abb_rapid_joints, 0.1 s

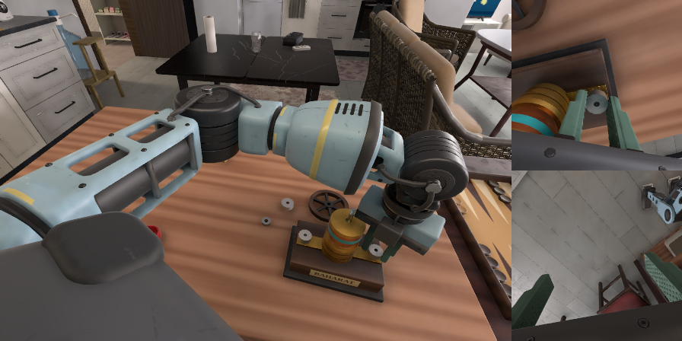R joints 137 34 56 132 63 97 8, 14 -527 1052, 0 0 -100, 0 100 0, 110. L joints 115 16 -90 89 -94 89 71, 517 33 878, 1 0 -100, -4 -100 0, 25. Torso joints 384. Base. Head 40 42. Camera 187 53 1293, 57 47 -67, 64 -77 0
T_ROB_R: MoveAbsJ [136.6,34.3,56.1,132.2,63.3,96.6,7.5], vmax, fine, tool0;
T_ROB_R: g_MoveTo 110.0;
T_ROB_L: MoveAbsJ [115.2,16.5,-90.2,89.2,-93.8,88.6,70.7], vmax, fine, tool0;
T_ROB_L: g_MoveTo 24.7;
Set_torso [384.0];
Set_base [0.0,0.0,0.0];
Set_head [39.7,42.0];

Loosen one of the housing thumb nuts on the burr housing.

T_ROB_R: MoveAbsJ [136.7,34.3,55.8,132.2,63.2,96.7,7.4], vmax, fine, tool0;
T_ROB_L: MoveAbsJ [115.5,16.8,-90.2,89.5,-93.3,88.4,97.6], vmax, fine, tool0;
T_ROB_L: g_MoveTo 0.0;
Set_head [39.6,42.0];
